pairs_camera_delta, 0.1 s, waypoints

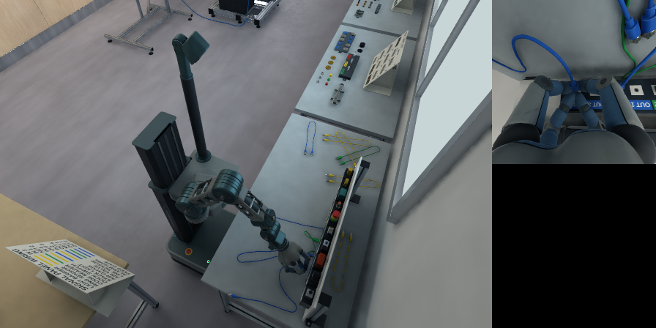R 248 463 1284, 57 74 36, 82 -54 -20, 6, tips 0 -16 155, 20 0 157, 0 10 152, -7 0 152. Base. Camera 1385, -1 -59 -81

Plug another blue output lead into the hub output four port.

position x=+2 y=+1 z=+0 rotation rx=+0.0 ry=+0.2 rz=+0.0 grip=-6 thumb thumb_x=+0 thumb_y=+21 thumb_z=-13 index index_x=-40 index_y=+2 index_z=-30 middle middle_x=+0 middle_y=-26 middle_z=-20 ring ring_x=+25 ring_y=+0 ring_z=-20 | base forward=+0 left=+0 turn_left=+0.0
